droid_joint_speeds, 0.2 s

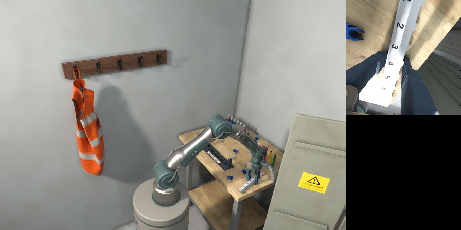R joints 0 44 91 -6 42 159, 648 -17 12, 4 -7 -100, 43 -90 8, 39. Torso joints 192. Base. Camera -233 -1030 1218, 25 84 -49, 96 -29 0

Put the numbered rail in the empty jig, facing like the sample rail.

[-0.03, -0.09, 0.01, 0.01, 0.08, 0.02, 0.99, 0.000, 0.000, 0.000, 0.00]
